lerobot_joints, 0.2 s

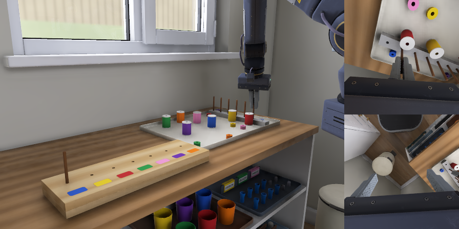R joints -45 27 -9 102 -13 64 43, 377 -10 292, 0 0 -100, 0 100 0, 110. L joints 25 43 14 103 -43 25 -15, 501 267 77, 22 -14 -97, 56 83 0, 5. Torso joints 541. Base. Camera -527 665 289, 97 -8 -23, -8 -100 0
{"right_j1.pos": -44.7, "right_j2.pos": 27.3, "right_j3.pos": -9.3, "right_j4.pos": 101.5, "right_j5.pos": -13.2, "right_j6.pos": 64.2, "right_j7.pos": 43.1, "right_grip.pos": 100, "left_j1.pos": 25.3, "left_j2.pos": 42.5, "left_j3.pos": 13.9, "left_j4.pos": 103.3, "left_j5.pos": -42.7, "left_j6.pos": 25.2, "left_j7.pos": -14.7, "left_grip.pos": 4, "t1.pos": 541.1, "forward.pos": 0.0, "left.pos": 0.0, "turn_left.pos": 0.0}

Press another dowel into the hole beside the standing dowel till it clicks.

{"right_j1.pos": -44.7, "right_j2.pos": 27.2, "right_j3.pos": -9.3, "right_j4.pos": 101.6, "right_j5.pos": -13.2, "right_j6.pos": 64.2, "right_j7.pos": 43.1, "right_grip.pos": 100, "left_j1.pos": 26.8, "left_j2.pos": 35.9, "left_j3.pos": 17.1, "left_j4.pos": 105.1, "left_j5.pos": -38.7, "left_j6.pos": 29.9, "left_j7.pos": -16.0, "left_grip.pos": 0, "t1.pos": 541.1, "forward.pos": 0.0, "left.pos": 0.1, "turn_left.pos": 0.0}
